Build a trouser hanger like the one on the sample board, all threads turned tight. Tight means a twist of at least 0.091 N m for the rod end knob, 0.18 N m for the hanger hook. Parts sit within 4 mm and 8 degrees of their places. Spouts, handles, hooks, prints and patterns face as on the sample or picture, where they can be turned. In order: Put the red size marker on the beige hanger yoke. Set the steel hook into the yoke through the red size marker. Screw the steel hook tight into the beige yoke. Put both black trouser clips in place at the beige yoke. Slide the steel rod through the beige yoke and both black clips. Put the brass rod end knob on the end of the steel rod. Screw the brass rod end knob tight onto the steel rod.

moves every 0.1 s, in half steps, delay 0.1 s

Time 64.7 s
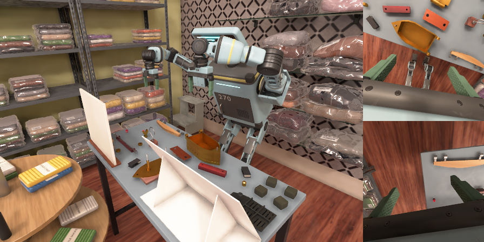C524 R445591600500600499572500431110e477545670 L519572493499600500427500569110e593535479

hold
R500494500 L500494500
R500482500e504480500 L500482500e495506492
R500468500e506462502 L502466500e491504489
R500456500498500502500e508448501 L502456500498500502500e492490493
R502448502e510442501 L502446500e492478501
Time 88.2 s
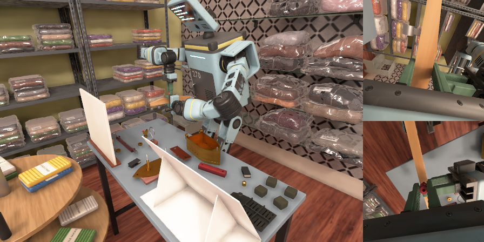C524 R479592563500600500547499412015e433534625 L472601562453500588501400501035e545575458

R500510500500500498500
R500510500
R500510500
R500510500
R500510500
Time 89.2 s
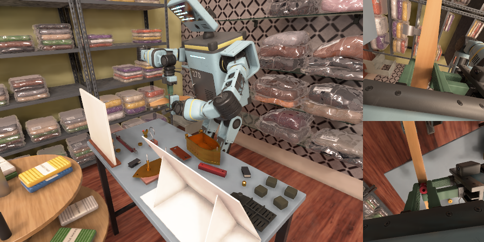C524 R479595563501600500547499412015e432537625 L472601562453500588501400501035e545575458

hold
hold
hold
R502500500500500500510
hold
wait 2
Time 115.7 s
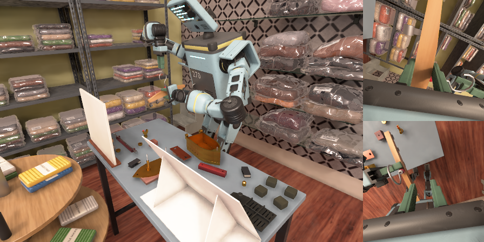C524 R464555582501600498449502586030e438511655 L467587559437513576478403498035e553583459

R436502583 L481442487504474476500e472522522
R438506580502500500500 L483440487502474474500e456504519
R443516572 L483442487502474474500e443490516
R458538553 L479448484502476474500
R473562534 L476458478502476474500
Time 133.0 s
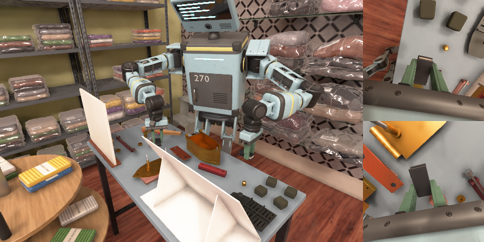C524 R465634488501600499402501482028e424553548 L566627437499600499431499427029e637569471

R532484526500470500500 L492492523500464500500
R525488520500478500500 L490496525500464500500
R513494511502488500500 L490498527500464500500
L490498527500464500500
R500500500500500498500 L490498527500464500500
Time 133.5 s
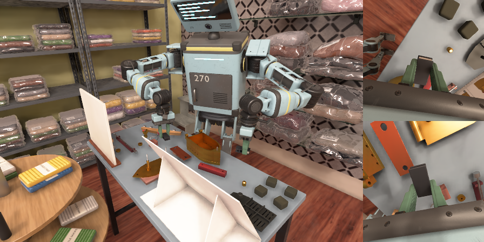C524 R473630494501600499409500458028e423551549 L564624443500600499460499408029e637570471

L490496529502464500500
L490496529502464500500
L490496527500466500500
L490498527500464500500
L490498527500464500500e498502500
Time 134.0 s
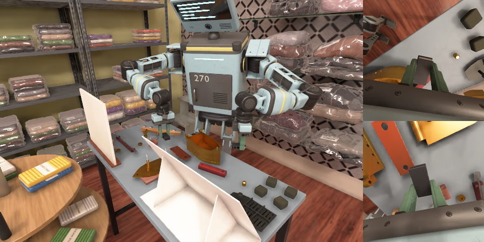C524 R473630494502600499409501458028e423551549 L561623451500600499494499400029e636572472

L490496527500464500500
L492496527500464500500
L492498529500464500500
L490498529500464500500
L490496527500464500500
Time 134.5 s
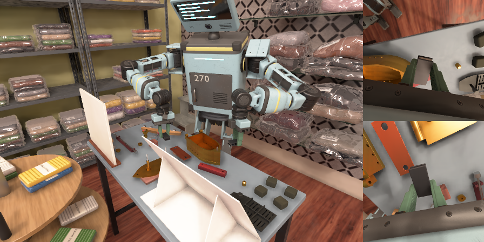C524 R473630494502600499409501458028e423551549 L559623459499600499528499404029e635574472

L490496527500464500500
L490496527500464500500
L490496527500464500500
L490498527502464500500
L490498529502464502500
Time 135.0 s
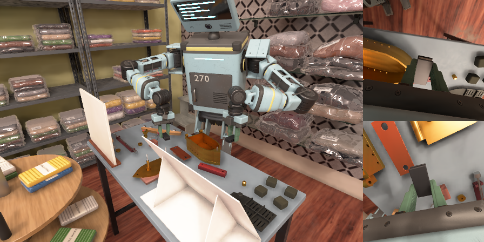C524 R473630494502600499409501458028e423551549 L556622467500600499559499420029e633577472

L490496527500464500500
L490496527500464500500
L490498527500464500500e490494493
L490498527500464500500e491488491
L490496527500464500500e488500497
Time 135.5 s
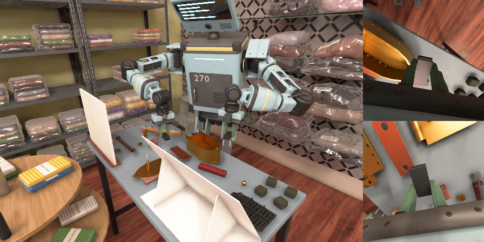C524 R473630494502600499409501458028e423551549 L553621475499600499583500445029e630579472

L490496529500464500500e486500495
L490496529500464500500e487492491
L490496527502462500500e486496493
L490496527502464500500e485492491
L490498529500464500500e485494491
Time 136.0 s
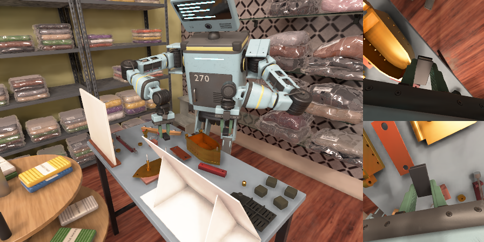C524 R473630494502600499409501458028e423551549 L550620482499600499597501477029e626578470

L490496527500464500500e482496493
L490496527500464500500e483490491
L490498527500464500500e480496493
L490496527500464500500e480506497
L492498529502464500500e480502497
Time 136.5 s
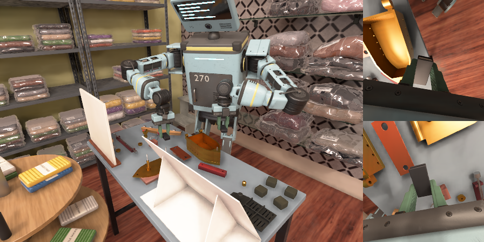C524 R473630494502600499409501458028e423551549 L547619490499600499599501512029e621576468

L490496527500464500500e480492493
L490496521500470500500e480496495
L493498516500478500500e486504499
L497500510500488500500
hold
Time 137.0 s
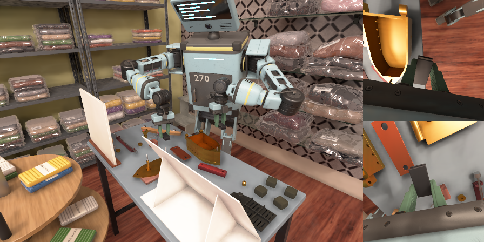C524 R473630494502600499409501458028e423551549 L545618497499600499592501540029e616577467

hold
hold
B500500497
B499500489
B498500478
B498500466
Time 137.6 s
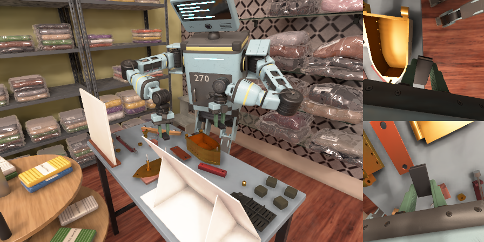C524 R472630495502600499408501460028e423551551 L544618497499600499591501540029e614577466

B497500456
B496500447
B495501439
B495501432
B495501428
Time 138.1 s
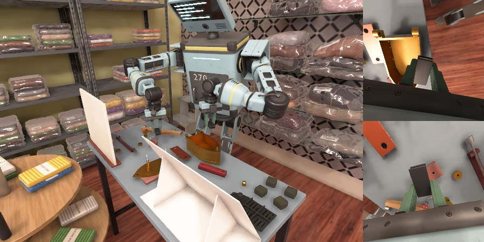C524 R459630512502600499403501477028e422551576 L531618501499600499597501523029e594577458

B495500425
B495500424
B494501425
B494501428
B495500433
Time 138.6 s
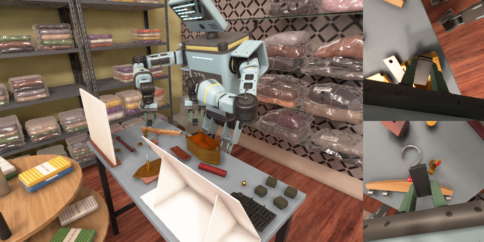C524 R447630543501600498400501505028e428551615 L512618512499600499600501495029e560577453

B496500439
B496500447
B497500455
B498501465
B498501477
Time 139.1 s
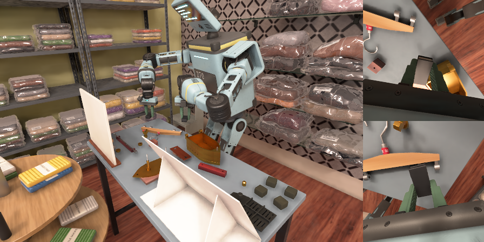C524 R443630569501600498404501528028e441551643 L500618524499600499596501472029e534577456

B499500489
hold
hold
hold
hold
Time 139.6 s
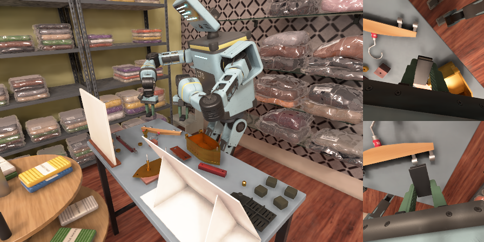C524 R443630574501600498405501532028e445551648 L498618526499600500595501468029e529577457

hold
hold
R492524497 L492520525
R486548495502502500500 L486540551
R486556497 L481552565
R488550497 L481554567
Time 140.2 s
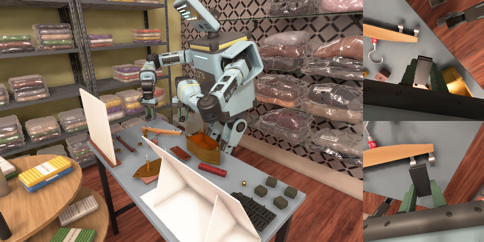C524 R442635573501600499405501532028e445554646 L496623532499600499595501468029e525581461

R494540498 L483554569
R496526500 L483554567
R498512500 L484552559500502500500
L486550549
L490540533
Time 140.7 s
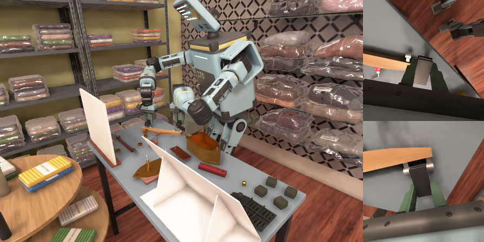C524 R440645572501600499406501533028e446560644 L491638550499600499595500468029e517591478

L497530518
L500516506
R500500500
L500500500
hold
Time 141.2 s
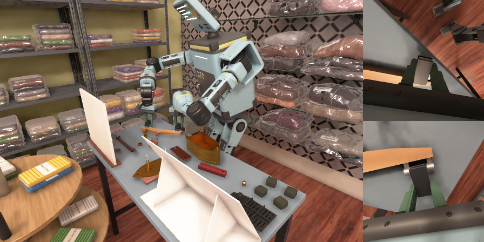C524 R440645572500600499406501533028e446560644 L490645555499600499595501467029e517594482

R500502500 L500500500
R502506500502502500500 L500506498
R504512498 L500514498
R502520498 L500520498502500498500
R500524500 L500522500e502502498
R500522500 L498522500
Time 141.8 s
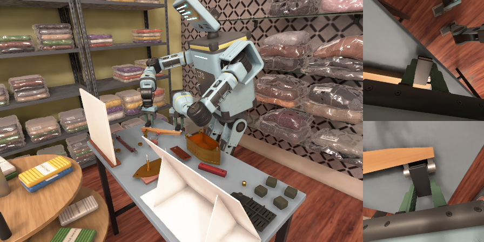C524 R440647572500600500406500534028e446561642 L490648554500600500595500467029e518595482

R500516500 L498516500
R500508500 L500510500
hold
hold
hold
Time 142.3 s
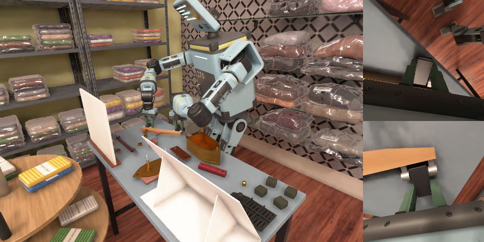C524 R441651572500600500406500534028e446563642 L490651554500600500595500467029e518595482

R500502500
L500502500
R500502500
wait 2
R502500502 L502500500
L502500502
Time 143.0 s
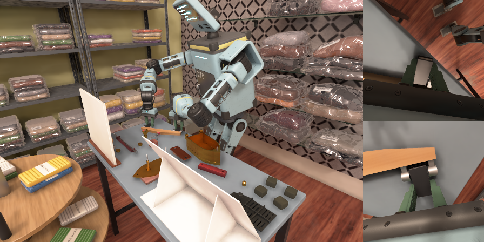C524 R441651572500600500406501534028e446563642 L490652554500600500595500467029e518595482

hold
hold
hold
R500502500500500500511 L500500500500502500511
hold
hold
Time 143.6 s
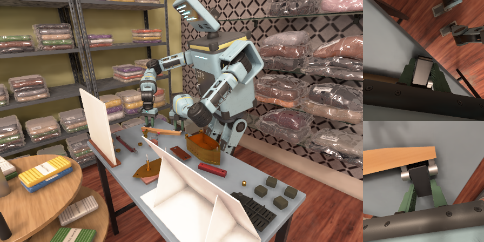C524 R441651572500600500406501534037e446563642 L490652555500600500594500467040e518595482

R500500500
R500486500 L500488500
R500462500 L500466500
R500438500e493460510 L496452496500502500500
R500422502 L493452491500506500500
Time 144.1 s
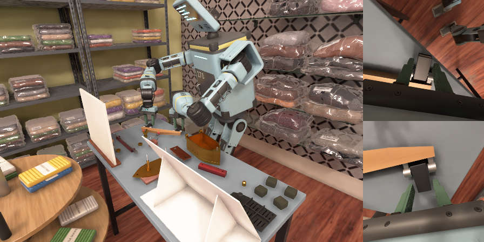C524 R441646572500600500406501534039e446561643 L490647554500600500594500466040e517594482

R500412502 L485462483500514500500
R500410502 L478480472500524500500
R500416502 L471492464500532500500
R502430502 L469498460500534500500
R502454502 L467500457500536500500
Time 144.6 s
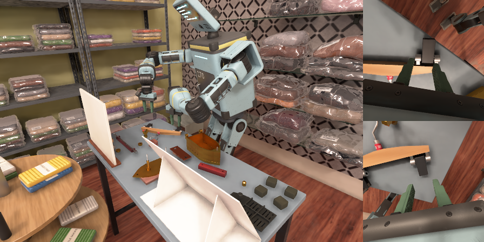C524 R441622573500600499406500533039e445549648 L484640547500600500585500448040e515588477

R500480500 L467500459500536500500
R500498500500500498500 L467500459500536500500
R500502500 L467500459500536500500
L465500457500536500500
L467500457498536502500
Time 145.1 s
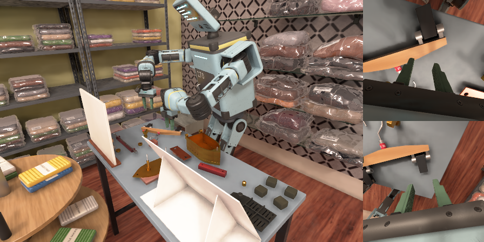C524 R441618573501600500406501533039e445546649 L475640536500600500562500422040e516581471

L467500459500536502500
L467502459500536500500
L467502459500536500500
L467500457500536500500
L465500457500536500500
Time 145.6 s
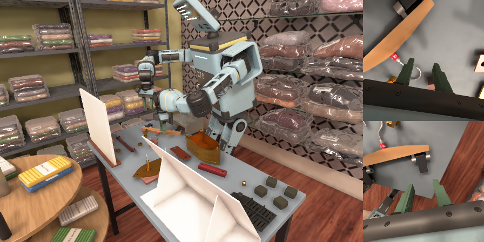C524 R441618573501600500406501533039e444546649 L466640524499600500532500405040e516576467

L467500459500536500500
L467500459500536500500
L465500459500536500500e494480496
L467500459500536500500
L467500459500536502500
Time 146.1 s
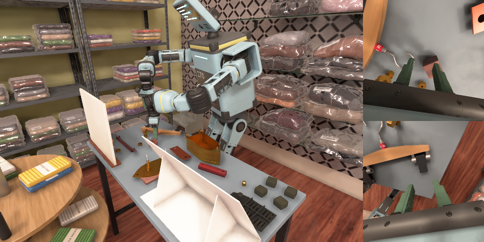C524 R441618573501600500406501533039e444546648 L456640513500600500498500400040e515571465

L467502459500536502500
L467500459500536500500
L467500459498536500500
L465500459500536500500
L465500459500536500500
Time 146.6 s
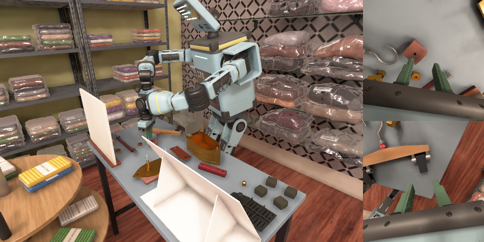C524 R441618573501600500406501533039e444546648 L447640501500600499464499407040e514568465

L467500459500536502500
L467500459500536502500
L467500457500536500500
L469502462500534500500
L471508464500532500500
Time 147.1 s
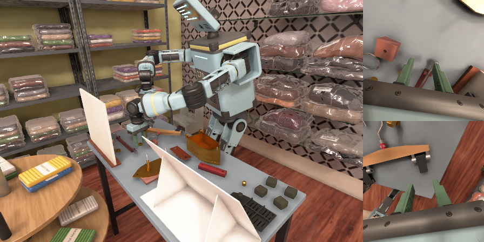C524 R441618573501600500406501533039e444546648 L438640490499600500435499424040e511567468

L478514474500526500500
L487518483498516502500
L492516493
L498506498500502500500
hold
